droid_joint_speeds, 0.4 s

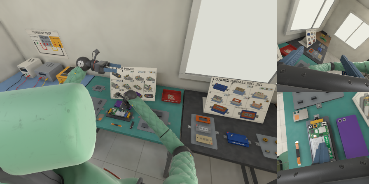R joints 41 8 -55 96 -126 84 -28, 691 223 62, -1 50 -87, 100 3 0, 0. L joints 33 41 -10 121 -72 62 -12, 688 189 465, 21 -97 -12, -91 -24 33, 110. Torso joints 741. Base. Camera 50 -183 916, 70 26 -67, 32 -95 -4

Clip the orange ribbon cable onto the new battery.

[-0.02, 0.02, -0.02, 0.08, -0.02, 0.02, 0.05, 0.79, 0.00, 0.00, 0.00, 0.00, 0.00, 0.00, 0.00, 0.00, 0.000, 0.000, 0.000, 0.000]
